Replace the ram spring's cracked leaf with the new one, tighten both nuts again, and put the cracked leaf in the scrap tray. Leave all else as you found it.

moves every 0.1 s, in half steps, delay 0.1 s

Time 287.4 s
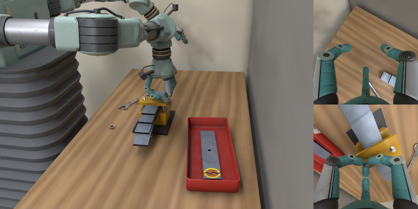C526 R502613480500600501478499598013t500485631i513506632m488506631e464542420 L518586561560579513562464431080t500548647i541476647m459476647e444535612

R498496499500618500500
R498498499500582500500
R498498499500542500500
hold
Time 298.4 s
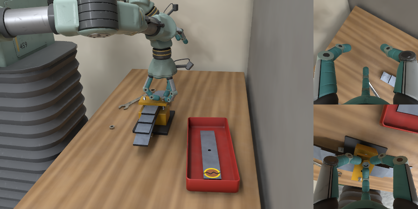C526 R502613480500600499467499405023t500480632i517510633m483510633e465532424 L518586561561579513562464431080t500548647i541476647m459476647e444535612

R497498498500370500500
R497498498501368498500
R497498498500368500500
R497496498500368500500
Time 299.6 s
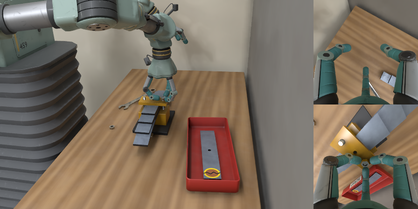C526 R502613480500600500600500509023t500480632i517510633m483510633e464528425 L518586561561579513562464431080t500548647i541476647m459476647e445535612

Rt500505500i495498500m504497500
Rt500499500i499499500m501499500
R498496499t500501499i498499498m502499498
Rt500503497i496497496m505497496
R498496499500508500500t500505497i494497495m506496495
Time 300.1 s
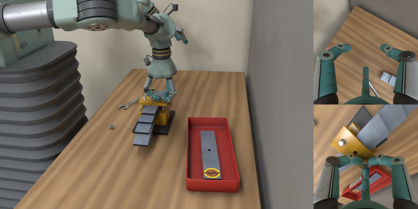C526 R502613479500600500600500509016t500483633i513507633m487508633e464528425 L518586561561578513562464431080t500548647i541476647m459476647e445535612

R497496498500546500500i495497497
R497496498501588498500t500505497i495497497m505497497
R497496498501618498500e503516499
R496496499500628500500
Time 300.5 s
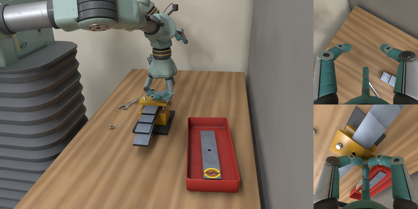C526 R502613479500600500599500486013t500484632i512506631m488507631e464528425 L518586561560579513562464431080t500548647i541476647m459476647e445535612

R497496501500630500500
R497496501500632500500
R497496501501632498500
R497496501501632498500
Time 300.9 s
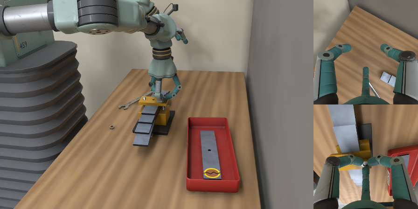C526 R502613479500600499560499420013t500485632i512507631m488507631e465530424 L518586561561579513562464431080t500548647i541476647m459476647e444535612

R497498501500632500500
R498498499500630500500
R498498499500630500500t500504498m506495496
R498496499500632500500
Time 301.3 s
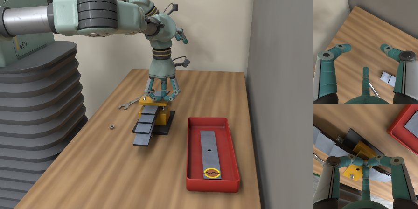C526 R502613479499600499483499401013t500485631i512507631m488508632e465532424 L518586561561578513562464431080t500548647i541476647m459476647e444535612

R500496500500632500500
R500498500500632500500
R500498500498630499500
R500498500498632499500e500522500
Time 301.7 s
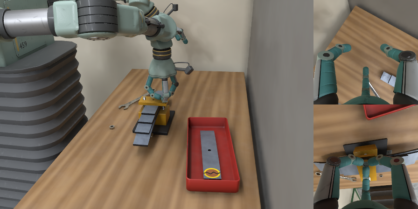C526 R502613479499600500417499444013t500486631i512507631m488508632e465534423 L518586561561579513562464431080t500548647i541476647m459476647e444535612

R500498500499632497500
R500498500501632498500
R498498499501630498500
R498496499500630500500
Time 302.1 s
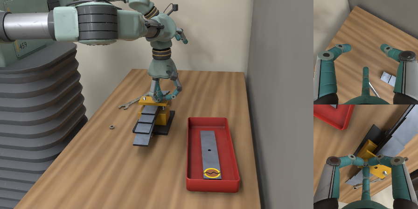C526 R502614480500600500402500521013t500486631i513507632m488508632e465537422 L518586561561578513562464431080t500548647i541476647m459476647e444535612

R499498497500632500500
R499498497500632500500
R499498497500632500500i493497497m504494496
R499498497500632500500
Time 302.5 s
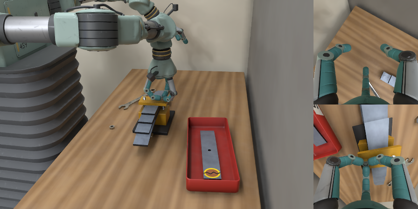C526 R502614480500600500447499585013t500485632i513507632m489508631e465540421 L518586561561579513562464431080t500548647i541476647m459476647e444535612

R499498497500632500500
R499498497500624500500
R499498497500586500500
R499498497500544500500
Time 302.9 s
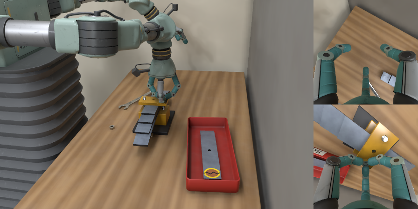C526 R502613480500600500524500597012t500485632i512507632m488506631e464544420 L518586561561578513562463431080t500548647i541476647m459476647e445535612

hold
hold
hold
Rt500502499i497498499m502498499
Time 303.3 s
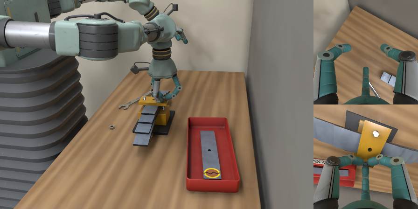C526 R502614480500600500543500590013t500484632i512507632m488507632e464545420 L518586561561578513562464431080t500548647i541476647m459476647e445535612

Rt500499500i499500500m501500500
Rt500498500i501501500m499501500
Rt500497500i502501500m497501500
Rt500497500i503502500m496501500
Rm497501500
Rt500499500
Ri501501500
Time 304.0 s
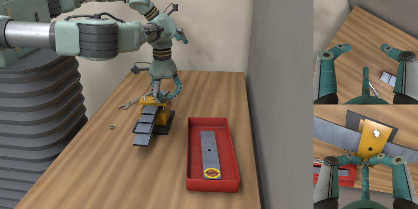C526 R502614479500600500542500591020t500481632i515509633m485508632e464545420 L518586561560579513562464431080t500548647i541476647m459476647e445535612

R496496499500476500500i501501500m499501500
R496496499500432500500
R496496499501394498500i501500500m499501501
R497498498501374498500i501500500m499501501
